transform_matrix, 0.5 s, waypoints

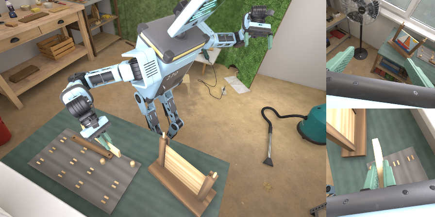R 237 -581 263, 61 11 -79, 18 -98 0, 11. L 420 243 526, 54 -69 -48, -77 -64 5, 110. Base. Camera 688 -727 930, -49 51 -71, 70 71 3
right matrix: 0.774 0.182 0.606 0.237 0.145 -0.983 0.110 -0.581 0.616 0.003 -0.788 0.263; gripper: 0.011
left matrix: 0.339 -0.770 0.540 0.420 -0.346 -0.636 -0.690 0.243 0.875 0.047 -0.482 0.526; gripper: 0.110
base: 0.000 0.000 0.000

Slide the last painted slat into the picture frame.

right matrix: 0.791 0.076 0.607 0.390 0.064 -0.997 0.041 -0.480 0.609 0.007 -0.793 0.344; gripper: 0.000
left matrix: 0.339 -0.771 0.540 0.420 -0.345 -0.636 -0.690 0.243 0.875 0.048 -0.482 0.526
